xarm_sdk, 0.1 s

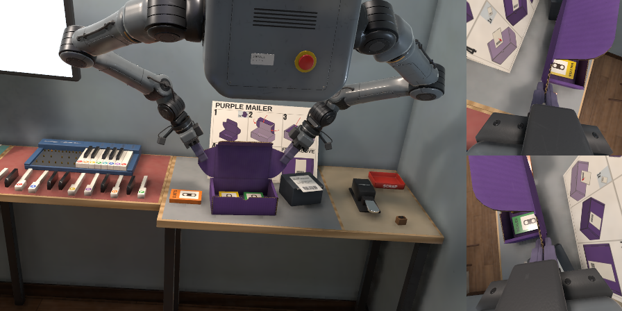R 387 -157 153, 4 53 -85, 100 -7 0, 6. L 386 130 154, 5 -53 -85, -100 -8 -1, 6. Base. Camera -1094 212 835, 90 -11 -41, -9 -99 8
right.set_servo_cartesian([387.4, -156.5, 153.2, 179.9, -31.9, 86.1])
right.set_gripper_position(54)
left.set_servo_cartesian([386.2, 130.2, 154.0, -179.6, -31.9, -85.5])
left.set_gripper_position(55)
base.move(0.0, 0.0, 0.0)

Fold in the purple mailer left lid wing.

right.set_servo_cartesian([376.7, -154.8, 153.0, 178.8, -32.4, 75.9])
right.set_gripper_position(3)
left.set_servo_cartesian([375.9, 128.2, 153.3, -178.7, -32.3, -75.2])
left.set_gripper_position(3)
base.move(-0.1, 0.0, 0.0)
